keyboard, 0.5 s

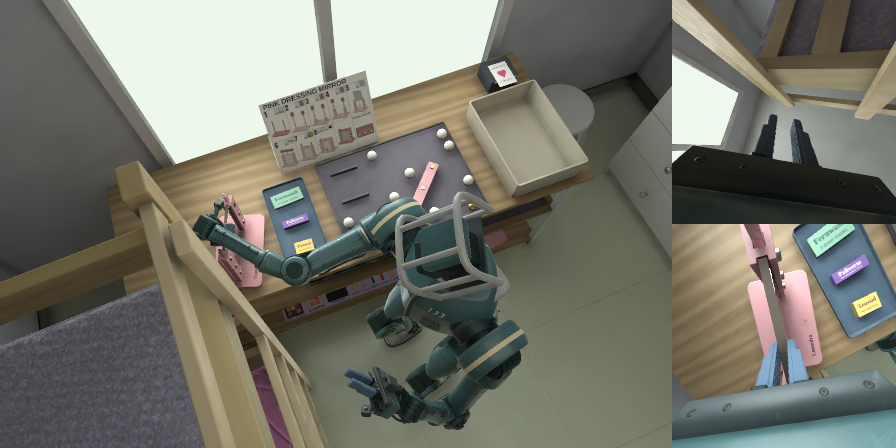R -465 1572 675, 0 96 28, 100 -1 2, 11. L -36 1233 164, -68 -69 24, 24 -53 -82, 20. Base. Camera 1800, -5 91 41, 100 6 0

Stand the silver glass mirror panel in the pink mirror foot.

R> d2 f1 z23
